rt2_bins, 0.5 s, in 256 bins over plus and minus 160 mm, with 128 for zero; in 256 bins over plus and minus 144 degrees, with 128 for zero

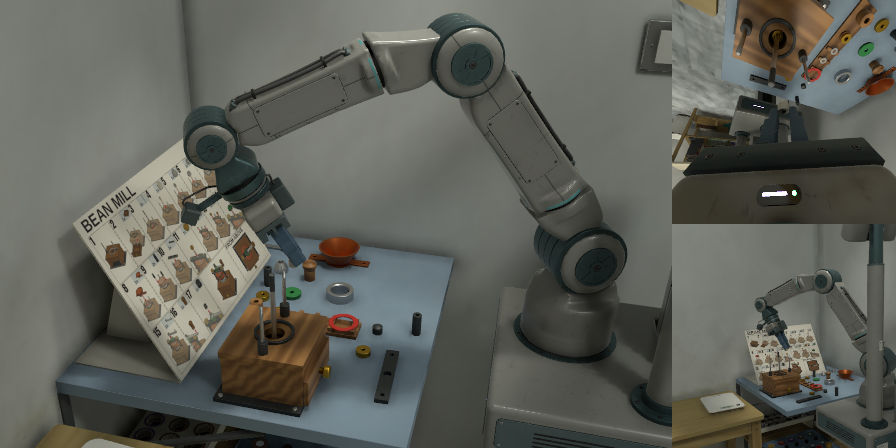R 474 168 223, -42 -26 -87, 53 -85 0, 15. Camera 169 1090 767, 23 -86 -46, -97 -26 1

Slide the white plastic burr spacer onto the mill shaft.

0 160 157 131 128 128 120 255
